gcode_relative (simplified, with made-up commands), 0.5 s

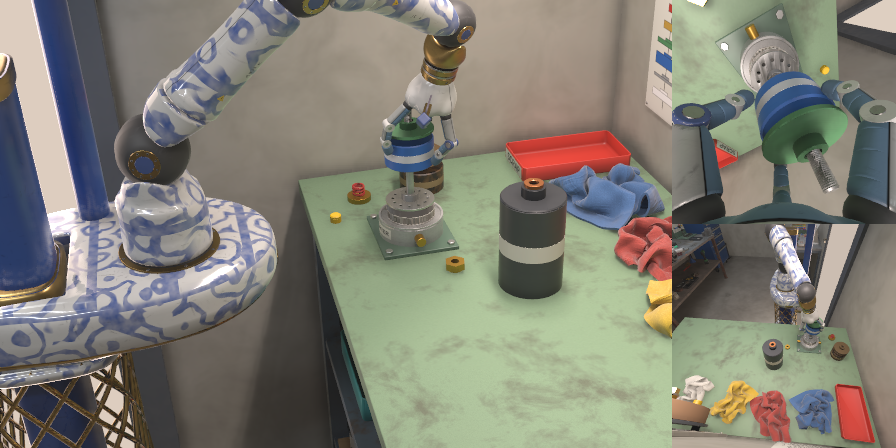R 512 171 191, -19 27 -94, -55 77 33, 86, tips 0 -44 146, 50 22 146, -50 22 147. Base. Camera 115 -1351 926, 14 86 -49, 98 -19 -7

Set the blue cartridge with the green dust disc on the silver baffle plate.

G91 G1 X0.8 Y-0.2 Z-55.5 A1.0 B0.4 C0.1 S75.0
M100 (thumb) 0.0 -6.7 1.0
M100 (index) 8.1 1.2 1.3
M100 (middle) -7.8 2.0 1.3
